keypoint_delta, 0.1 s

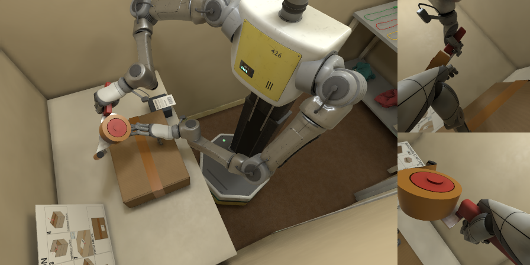R -382 782 536, -52 85 -5, -68 -45 -57, 0, tips 23 67 114, 22 44 80, 6 38 76, -9 32 72. L -233 929 495, -72 69 -9, 68 73 7, 104, tips 6 40 114, 25 -142 112, 6 -143 112, -12 -143 108. Base. Camera 1886, 2 87 49, 100 -2 0

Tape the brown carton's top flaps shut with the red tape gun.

R481505521520509488516510493t505522481i501501479m501508479r499513481 L504515499484490498501488496t499506495i500499500r500500500 B500500500
